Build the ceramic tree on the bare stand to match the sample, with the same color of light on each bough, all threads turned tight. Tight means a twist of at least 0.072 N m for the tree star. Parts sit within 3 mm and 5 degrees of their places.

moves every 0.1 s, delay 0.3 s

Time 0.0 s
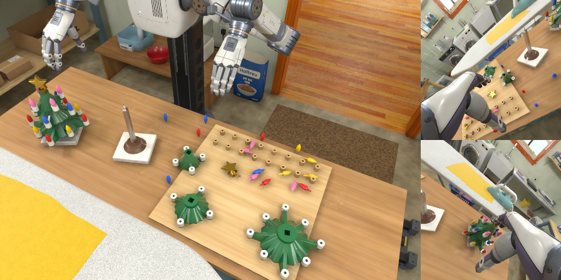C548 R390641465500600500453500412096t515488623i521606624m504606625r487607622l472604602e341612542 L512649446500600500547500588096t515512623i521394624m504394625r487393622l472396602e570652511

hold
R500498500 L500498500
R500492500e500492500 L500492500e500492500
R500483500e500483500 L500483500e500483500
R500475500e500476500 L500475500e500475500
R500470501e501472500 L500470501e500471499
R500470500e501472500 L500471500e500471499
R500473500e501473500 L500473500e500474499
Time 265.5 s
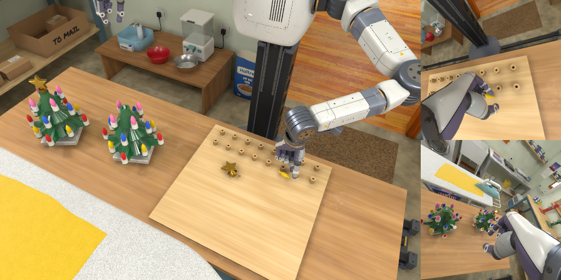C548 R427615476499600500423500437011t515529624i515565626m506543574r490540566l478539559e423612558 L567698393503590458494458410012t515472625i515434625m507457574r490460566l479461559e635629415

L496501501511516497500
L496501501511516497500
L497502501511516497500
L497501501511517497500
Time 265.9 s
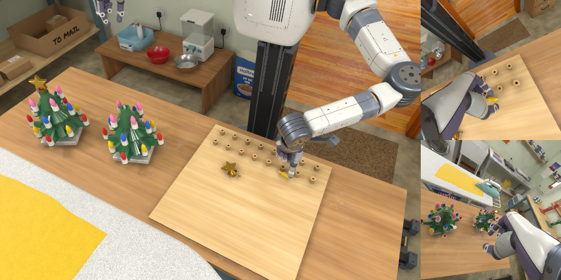C548 R427615476499600500423499437011t515529624i515565626m506543574r490540566l478539559e423612558 L565698394499596471472471408012t515472625i515434625m507457574r490460566l479461559e629629413

L497502501510517497500
L497502501510517497500
L497503500510516497500e479497496
L498504500509513497500
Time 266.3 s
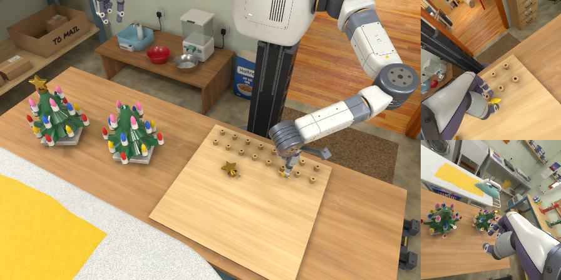C548 R427615476499600500423500437011t515529624i515565626m506543574r490540566l478539559e423612558 L564699395497599485451486414012t515472625i515434625m507457574r490460566l479461559e622630412

L499505499506510498500e485495497
L499504500503506499500e491496498
hold
hold
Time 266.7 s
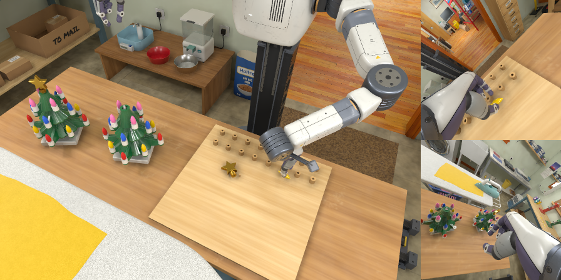C548 R427615476499600500423500437011t515529624i515565626m506543574r490540566l478539559e423612558 L563700396499600498435498424012t515472625i515434625m507457574r490460566l479461559e615629410

hold
hold
L500505499500499500500
L499511499
L499514500
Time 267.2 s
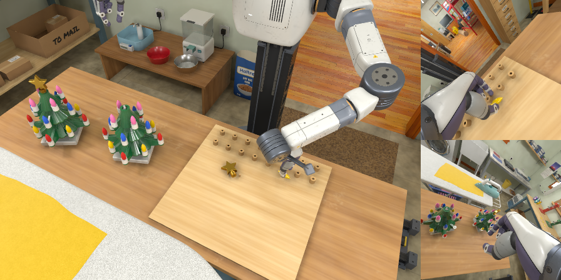C548 R427615476500600500423500437011t515529624i515565626m506543574r490540566l478539559e423612558 L563701396500600500432500427012t515472625i515434625m507457574r490460566l479461559e612628410

L500513500
L500508500
L500503500
hold
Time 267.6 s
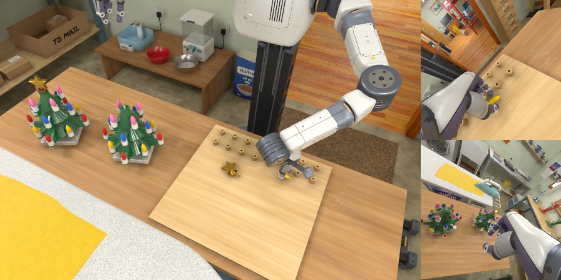C548 R427615476500600500423500437011t515529624i515565626m506543574r490540566l478539559e423612558 L563705396500600500432500426012t515472625i515434625m507457574r490460566l479461559e611630410

hold
Lt500494500i501505500
hold
Li501506500
L500502501t500490497i501508498
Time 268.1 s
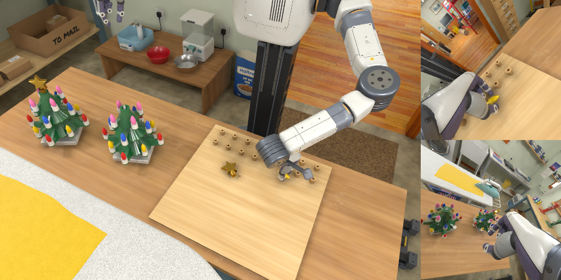C548 R427615476500600500423499437011t515529624i515565626m506543574r490540566l478539559e423612558 L563706396500600500432500426012t515472625i515434625m507457574r490460566l479461559e611631411

L500502501t502476491i503521492m500500497r500500497l500499498
Lt502473490i504524490l501499497
Lt502484495i503515495m500500497r500500497
Lt501490497i502510497m500500497r500500497l501499498
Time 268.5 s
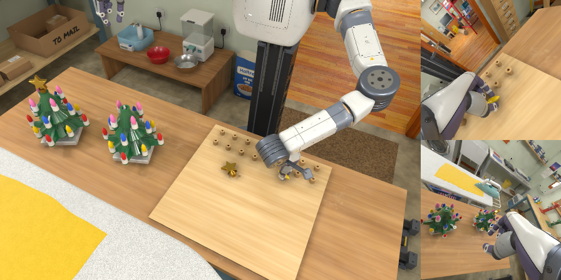C548 R427615476500600500423500437011t515529624i515565626m506543574r490540566l478539559e423612558 L562706396500600500432500426004t515467625i516440625m507457574r490460566l479461559e611631411

Lt501492498i501508498m500500497r500500497l500500498
Lt501494498i500506498m500500497l500500498
L500500499t501495499i500504499m500500497r500500497l500500498
L500491500t501496499i500503499r500499498l500499498
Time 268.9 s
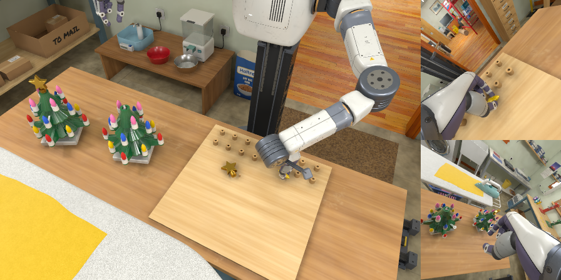C548 R427615476500600500423500437011t515529624i515565626m506543574r490540566l478539559e423612558 L562706396500600500432500426002t515465624i517441625m507457570r490460562l479460556e611631411

L499482500500499500500t500497499i500502499m500500499r500499500l500499500
L497480499500494500500t500498499i500502499m500500502r500499502l500500501
L493486498500488500500i500501499r500500503l500501502
L488493496500483500500t500496499i500504499m499500503l500501502
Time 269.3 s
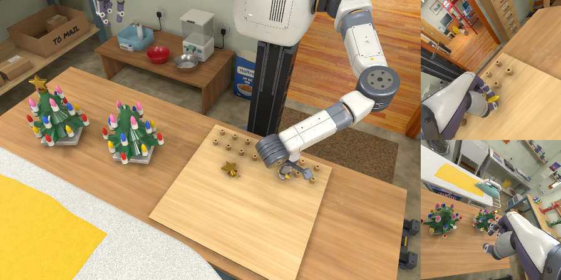C548 R427615476499600500423500437011t515529624i515565626m506543574r490540566l478539559e423612558 L562705396500600500432500426003t515466625i516441625m507456567r490460559l479460553e611630410

L484497494501481500500t501492498i501508498m500500501
L481499493500479500500t501487496i502514495m500500498r499499498l500499499
L480501493500479500500t502485495i503516494m500500497l501499498
L480502494500479500500t501487496i502513495m500500497r500500497l501499498e487501501
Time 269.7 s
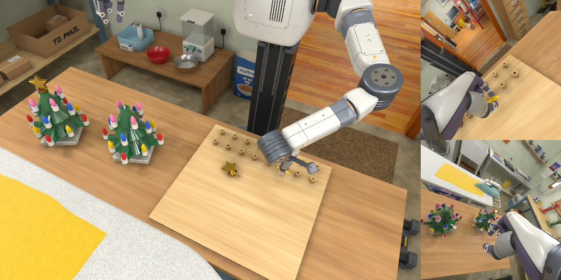C548 R427615476499600500423499437011t515529624i515565626m506543574r490540566l478539559e423612558 L560699395500600500443500418004t515466624i516440625m507456569r490459562l478460555e611629410

L481503494500480500500i502511496m500500497r500499497l500499498
L481504494499480500500t501488496l500499498
L482505494500480501500t501488497m500499498r500499498l500499498
L485507495500481501500t501489497m500499498r500499498
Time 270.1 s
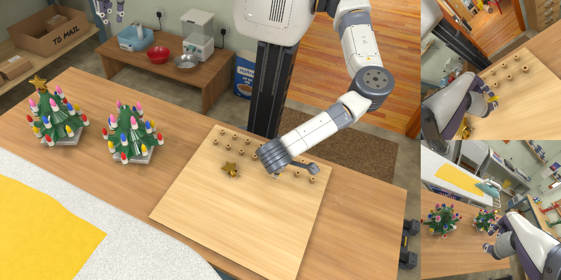C548 R427615476499600500423500437011t515529624i515565626m506543574r490540566l478539559e423612558 L553699393500600501467501406002t515466624i516441625m507456567r490458560l479459554e606630410

L489509496500483500500i501510497
L494512498499489500500t501490497i501509497
L498513499t501491497i501508497
L500510500t501493498i501507498
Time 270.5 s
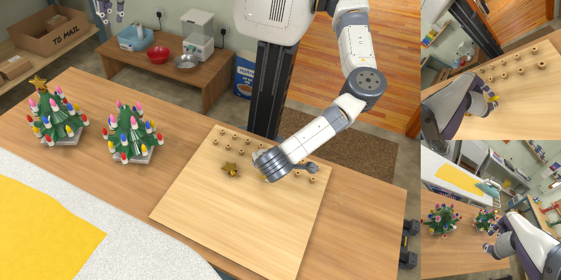C548 R427615476500600500423500437011t515529624i515565626m506543574r490540566l478539559e423612558 L546701390500600501493501400003t515466624i516441625m507455564r490457557l478458551e602632411

L500505500500500500500t501494498i501506498
Lt501493498i501508498
hold
Lt501492498i502509497
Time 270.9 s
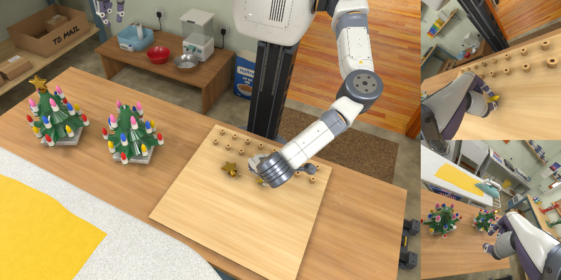C548 R427615476499600500423500437011t515529624i515565626m506543574r490540566l478539559e423612558 L544705390500600500503500400003t515466624i516441625m507455563r490457556l478458551e601635412

R501495499500499500500t500499500i500501500 Lt501496499i501504499
R504486497500498500500e498495491 Lt500499500i500499500
R514486489500495500500e497491484 L500494500t500502500i499497500
R530498478500492500500e497489477 L500483500t500504500i499496500
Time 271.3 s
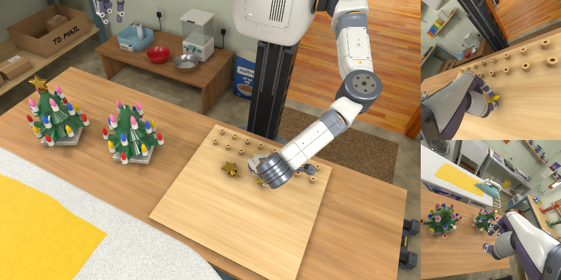C548 R427615476500600500423500437011t515529624i515565626m506543574r490540566l478539559e423612558 L544706390500600500503500400003t515466624i516441625m507455563r490457556l478458551e601635412

R542514469500490500500e498496469 L506470501500498500500
R547523466500490500500e498497469 L517460504500495500500t500503500m500500502r500501502l500501501
R547526465500490500500 L527453506500493500500t500502500i500499500m500501505r500503503l500502503e546478495
R547528466500490500500 L535452509500492500500i500499500m500501504r500502506l501502506e554477499
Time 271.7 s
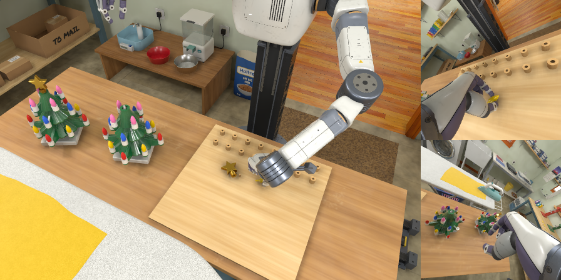C548 R432612472500600500426500432012t515528624i515566626m506543574r490540566l478539559e422609552 L544703390500600500503500400007t515468624i515438625m507455563r490457556l478458551e602634412

R546529466500491499500 L538453510501492500500m500501507r500501505l500501504e552479503
R546531466500491499500 L541456511501492500500m499500504e552481507
R546531466500491500500 L541456511501493500500m499499504r500500502l500500502e550479510
R546531467499491500500 L543457511501493500500m500500502r500500502
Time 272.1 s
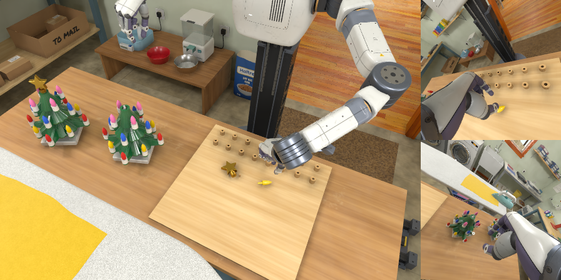C548 R450621459499600500436500423012t515528624i515566626m506543574r490540566l478539559e422610539 L553686392500600499511499401010t515471624i515435625m507456567r490460560l478460554e618626410

R545531467499492500500 L543458511501493500500m500500502r500500502
R544532467500492500500 L543458511500493500500m500500502r500500502l501500501
R544532467500492500500 L543459511500493500500m500500502
R543532468500491500500 L543459511501493500500
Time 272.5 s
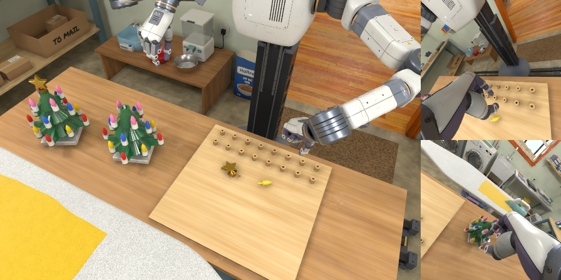C548 R468633446500600500446500416012t515528624i515566626m506543574r490540566l478539559e426616521 L568670396500600500521500402011t515471624i515435625m506456572r490459564l478460558e637618414

R544534468499491500500e523516465 L545459511501493500500r500500501l500501501
R544533468499491500500 L544460512501493500500
R544534468500492500500 L542462511500492500500
R543533468500492500500 L538466510501492499500
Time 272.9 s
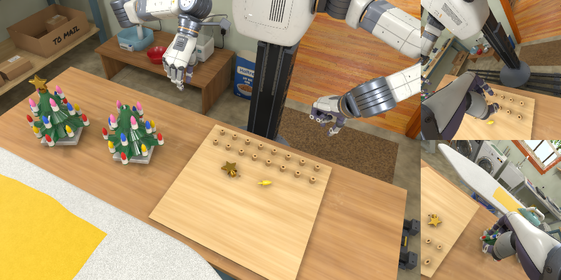C548 R485645433500600500455500411012t515528624i515566626m506543574r490540566l478539559e434623505 L585653400500600499530499405011t515471624i515435625m506457574r490459565l479460559e654612422

R543535468500491499500 L529475507501494499500
R543535468499491499500e531515474 L515487504
R542535468499491500500e532514476 L504497501500499500500
R542536468499491500500e535513476
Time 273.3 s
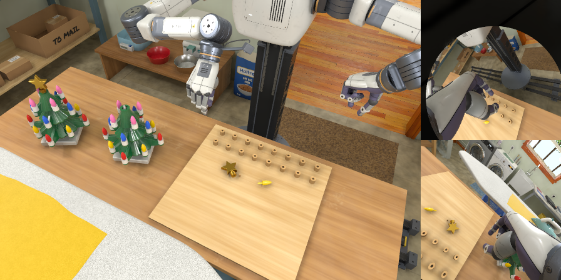C548 R501658421499600500465500406012t515528624i515566626m506543574r490540566l478539559e444629492 L601639405499600499540500408011t515471624i515435625m506457574r490460566l478461560e667608432

R542536469500491500500e536514479
R542536469499491499500e537514480
R541537470499491499500e538513482
R540539469499491500500
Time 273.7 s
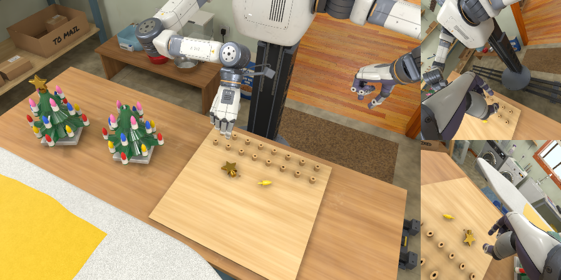C548 R518672409499600500477500403012t515528624i515566626m506543574r490540566l478539559e457635482 L605635406500600500542500409011t515471624i515435625m506457574r490460566l478461560e669607434

R537538472499491500500
R531537477499491500500
R521532483499493499500 L500500500
R511526491500495499500
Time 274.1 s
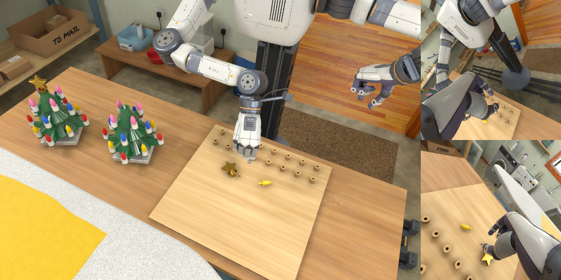C548 R534686397500600500489500401012t515528624i515566626m506543574r490540566l478539559e472640475 L605635406500600500542500409011t515471624i515435625m506457574r490460566l478461560e669607434

R503516497
R499508500
hold
hold
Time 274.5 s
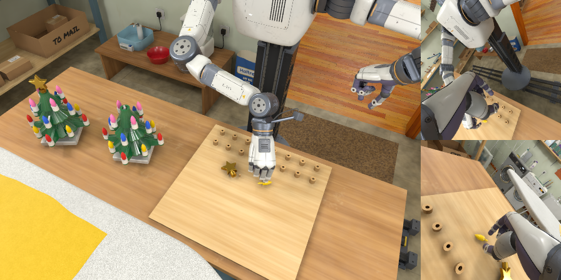C548 R544699390500600500499500400012t515528624i515566626m506543574r490540566l478539559e483644472 L605636405500600500542500409011t515471624i515435625m506457574r490460566l478461560e669607434

hold
R504504497500495500500
R508508494499492500500
R507513495500492501500
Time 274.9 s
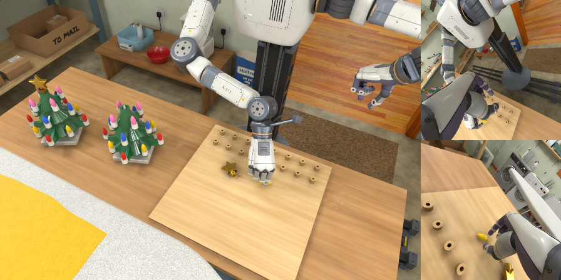C548 R543701390500600500500500400012t515528624i515566626m506543574r490540566l478539559e483645473 L605635406500600500542500409011t515471624i515435625m506457574r490460566l478461560e669607434

R504514498
R501510500500499500500
Re499499500
hold
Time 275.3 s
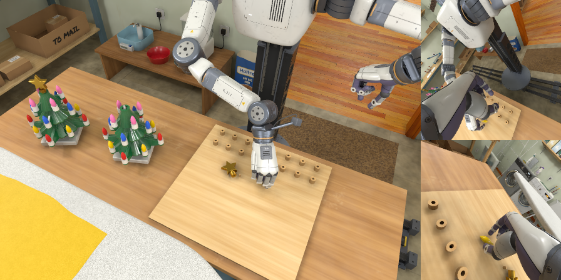C548 R545704388500600500508500400012t515528624i515566626m506543574r490540566l478539559e485646472 L605635406500600500542500409011t515471624i515435625m506457574r490460566l478461560e669607434

hold
hold
R499502500t500505500i500494500
hold
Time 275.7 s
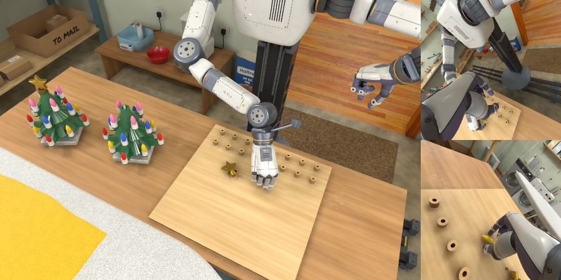C548 R546705388500600499508499400012t515528624i515566626m506543574r490540566l478539559e485646472 L605635406500600500542500409011t515471624i515435625m506457574r490460566l478461560e669607434

Rt500505500
Rt501508498i502489497r500500499
Rt502521492i504476490m500500497r500500497l501500498
Rt500501500i500499499m500500501r501500500l501500500
Rt499499500i500499500m500500501r500500501
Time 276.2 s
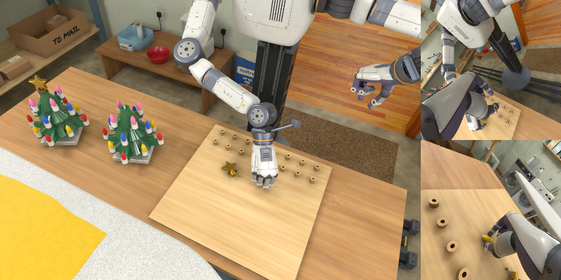C548 R546705388500600499508499400005t515533624i515562626m506543574r490540566l478539559e485646472 L605635406500600500542500409011t515471624i515435625m506457574r490460566l478461560e669607434

Rt500505499i501494499m499500500r500500501
R499496500t501512496i502487496m500500497r500500497l500500498
R499485500t502515495i503485494r500500497
R497475505502502497500t501511497i502489496m500500497r500500497l501500497
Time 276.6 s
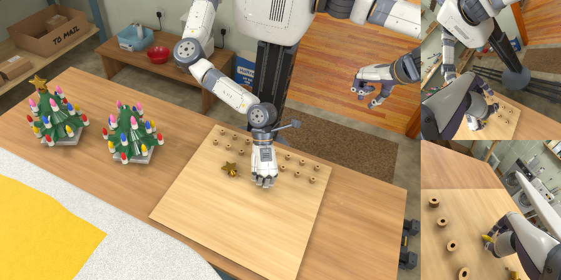C548 R546706388500600499508499400004t515533624i516560625m506544574r490540566l479539559e485646472 L605635406500600500542500409011t515471624i515435625m506457574r490460566l478461560e669607434

R493471514506505493500t501509497i501491497m500500497r500500497l501501498
R487472526510508488500m500500497l501501498
R481473537511509486500t501509498m500500497r500500497l500500498
R476473545512510484500t501508498i501492498m500500497r500500497l500500498e453502525
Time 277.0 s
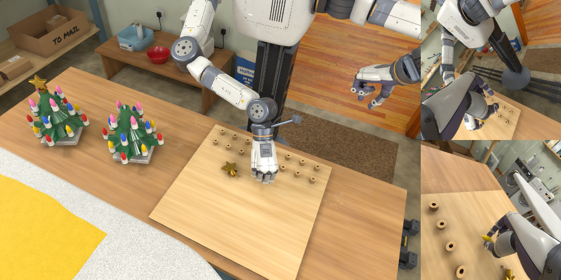C548 R545700390502600501506501400002t515534624i516559625m506544571r490540563l479539556e484644472 L605636405500600500542500409011t515471624i515435625m506457574r490460566l478461560e669607434

R472474549511509483500m500500497l500500498e451503531
R469475550511508483500t501507498i501493498m500500497r500501498l500501498e451504537
R467478551510508483500t501505498i501495498e453507543
R465479550509508482500t501504499i501496499m500500499r499502500l500501500e455506548
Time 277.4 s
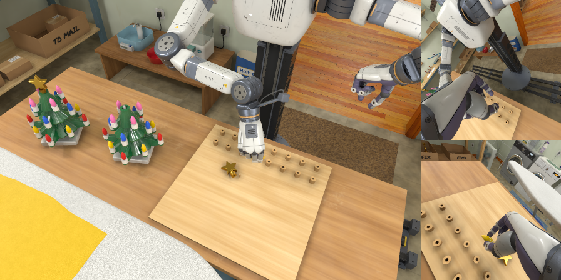C548 R538689404522597513496514401003t515534624i516559625m506544567r491540559l479540554e470644478 L605636405500600500542500409011t515471624i515435625m506457574r490460566l478461560e669607434

R463481549508507482500t501503499i501497499m500500502r499501501l500500501e456504554
R460481548507507482500t501506499i501495499r500500502l500500502
R459483547506506482500i501494498r500500501
R455484545504507481500i500494498
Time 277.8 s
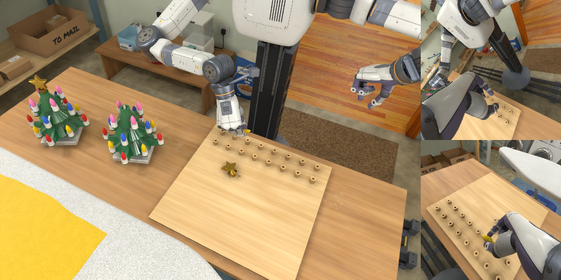C548 R527680424544587520490527404004t515533624i516559626m506544565r490542558l479541552e452646494 L605636405500600500542500409011t515471624i515435625m506457574r490460566l478461560e669607434

R452485543503507481500t500505499
R449487540502507482500t500504499i500496499
R447489537500507482500t500503499i500497499m500500501r500500501
R445491532499507482500t500502499i500498499m500500502r500499502l501499501
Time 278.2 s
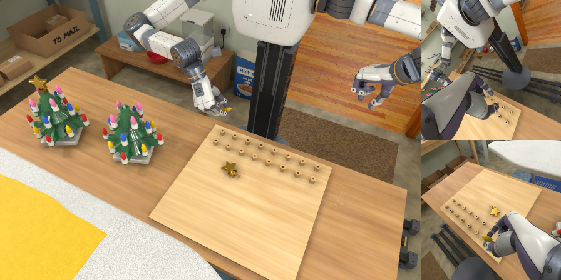C548 R511673441565573520489536407003t516534624i516559625m506544567r490542559l478541554e437646518 L605636405500600500542500409011t515471624i515435625m506457574r490460566l478461560e669607434

R442493529498508482500m500500503l501499502
R440495523496508483500t500503499r500500502
R438498517495509484500t501507498i501493498r500500501
R436501511493510484500t501512497i502489497m500500498r500501499l500500499e502486531
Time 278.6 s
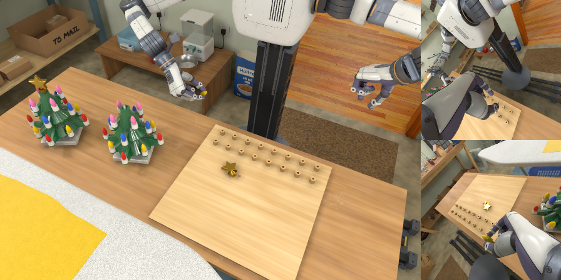C548 R492668455582555513489538408004t515533624i516560625m506544568r490541561l479540555e429640547 L605635406500600500542500409011t515471624i515435625m506457574r490460566l478461560e669607434

R437505505492510485500t502516495i503484495m500500497r500500497l500500498
R437508499490510486500m500500497
R438510493490511487500t501512496i501487496m500500497r500500497l500501498
R440513487489512489500t501509497i501491497m500500497r500501497l500501498
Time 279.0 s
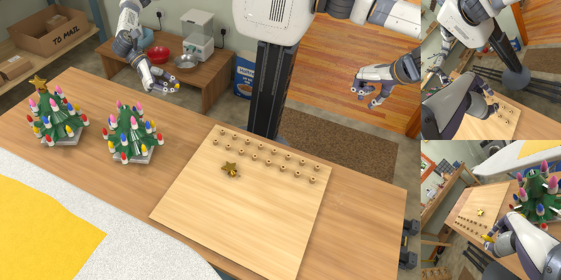C548 R468667460593537499485534407002t516534624i516559625m507544569r490541561l479540555e429633565 L605635406500600500542500409011t515471624i515435625m506457574r490460566l478461560e669607434

R443516482488512490500t501507498i501493498
R447520477486513492500t501505499i501495499m500501499e518547472
R451522474485514493500t500504499i500496499m500500501r500500501l500500501e523551464
R459526474485514495500t500503499i500497499m500500503r500500502e525546461
